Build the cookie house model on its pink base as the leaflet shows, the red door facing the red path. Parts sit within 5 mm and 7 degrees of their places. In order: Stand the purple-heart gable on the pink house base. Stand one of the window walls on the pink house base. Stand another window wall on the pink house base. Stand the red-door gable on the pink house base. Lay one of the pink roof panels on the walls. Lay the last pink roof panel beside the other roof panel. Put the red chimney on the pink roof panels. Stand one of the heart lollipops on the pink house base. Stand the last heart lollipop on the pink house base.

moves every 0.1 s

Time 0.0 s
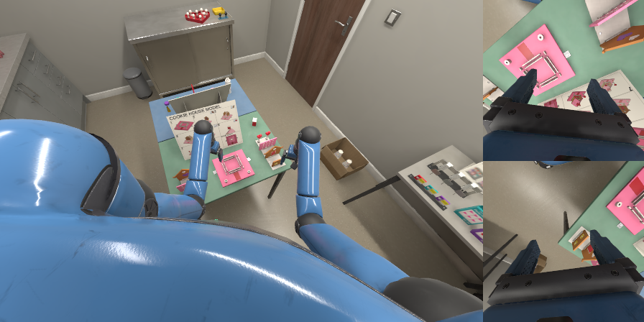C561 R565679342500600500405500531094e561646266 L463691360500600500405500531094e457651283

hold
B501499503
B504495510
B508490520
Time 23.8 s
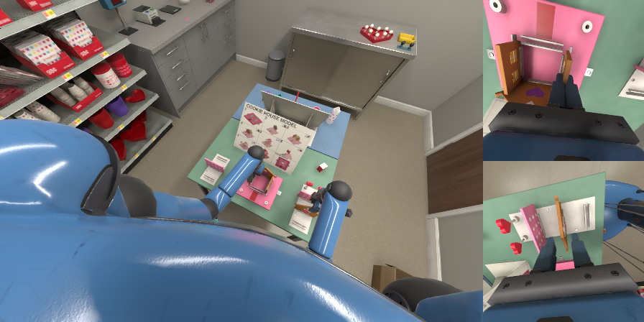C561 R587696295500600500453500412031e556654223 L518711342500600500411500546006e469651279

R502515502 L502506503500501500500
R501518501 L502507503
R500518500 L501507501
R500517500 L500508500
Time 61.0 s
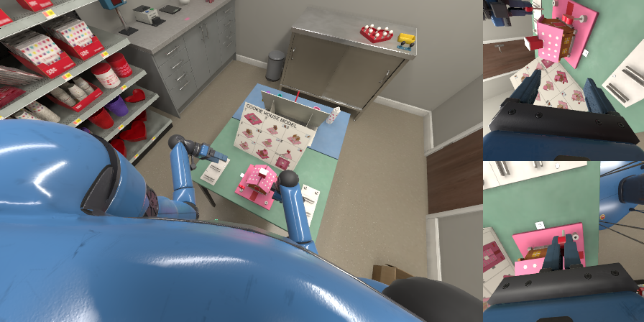C561 R545704309501600500454500411011e558654230 L478684352580560497443577529080e452653276

R472506495
R485510497
R494507499
R498502500501500500500
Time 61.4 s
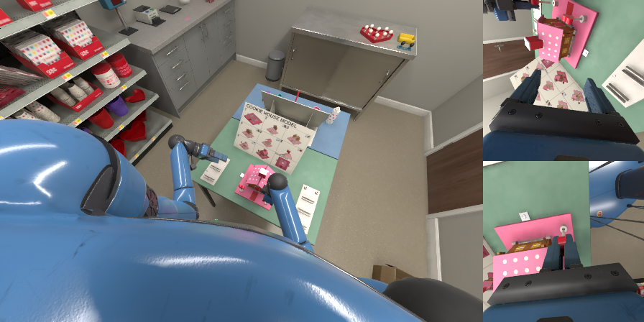C561 R537707307500600499454500411011e558654230 L478684352580560497443577529080e452653276

hold
hold
R500504500
R500509501499500500500
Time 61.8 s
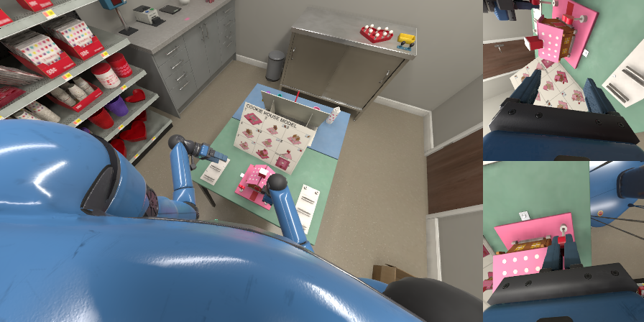C561 R537707307500600500454500411011e558654230 L478684352580560497443577529080e452653276

R500510501
R500509501
R500509500
R500509500
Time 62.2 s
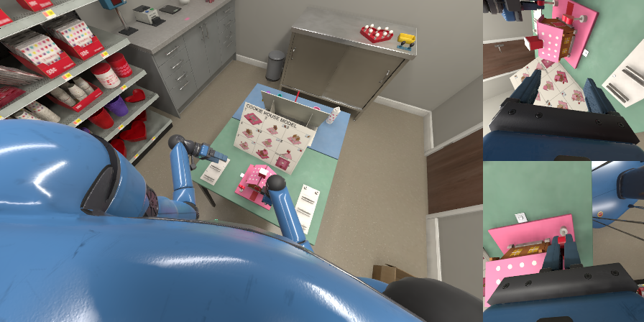C561 R537712307500600499454499411011e558654230 L478684352580560497443577529080e452653276

hold
R500501500
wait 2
R500500500500500500513
hold
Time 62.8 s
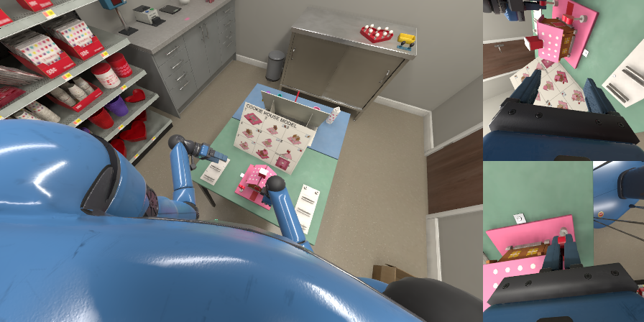C561 R537713307500600499454499411011e558654230 L478684352580560497443577529080e452653276

hold
hold
hold
hold
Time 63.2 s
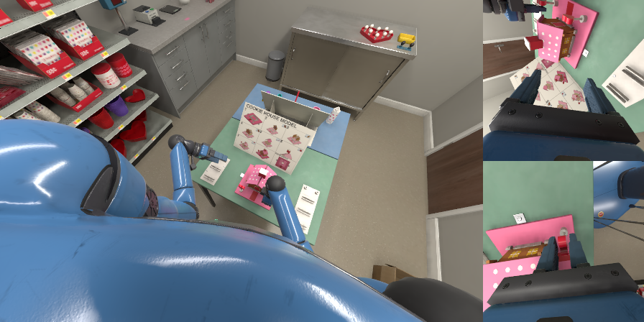C561 R537713307500600499454499411024e558654230 L478684352580560497443577529080e452653276

R500495500
R500486500
R501478499
R503473498
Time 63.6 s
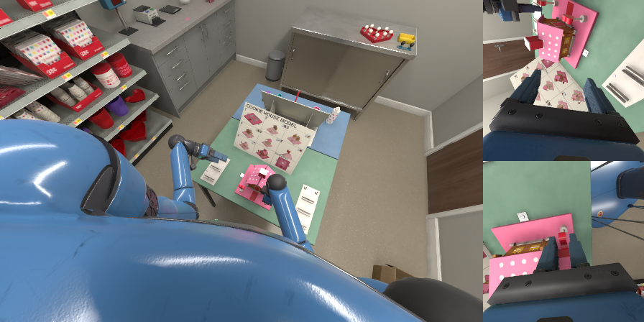C561 R537708307500600500454500411024e558654230 L478684352580560497443577529080e452653276

R512472496500500500540
R524474492500500500540
R536477488500500500540
R546479484500500500540
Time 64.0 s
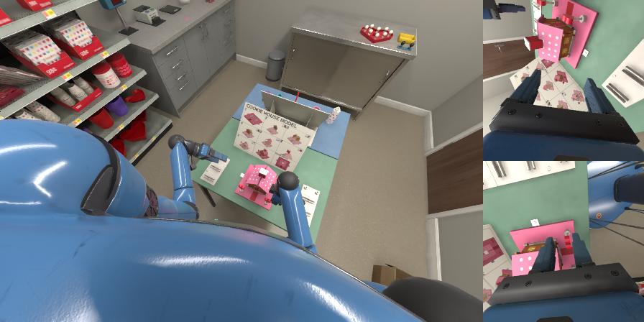C561 R547696304500600500454500411041e559654226 L478684352580560497443577529080e452653276

R547482484500500500539
R541485486
R530493490
R518503494
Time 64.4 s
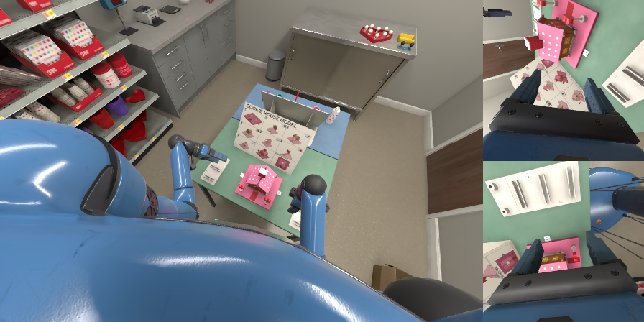C561 R564690298499600500454500411080e558654222 L478684352580560497443577529080e452653277

R509506497
hold
hold
hold
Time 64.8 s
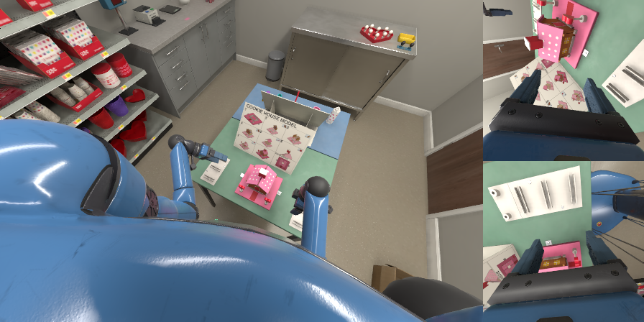C561 R567691297500600500454500411080e557654221 L478684352580560497443577529080e452653276

hold
hold
hold
hold
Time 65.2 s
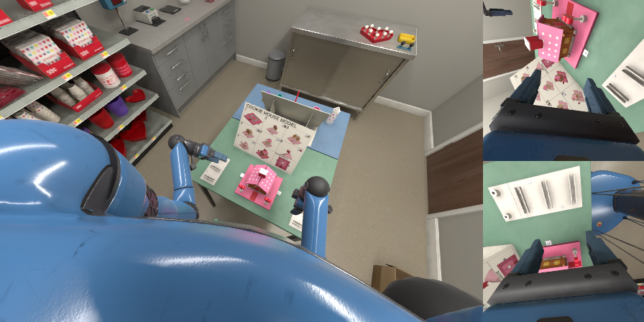C561 R567691297500600500454500411080e557654221 L478684352580560497443577529080e452653276

hold
hold
hold
hold
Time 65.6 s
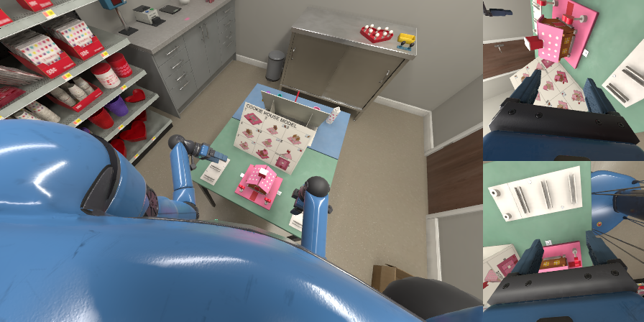C561 R567691297500600500454500411080e557654221 L478684352580560497443577529080e452653276

done
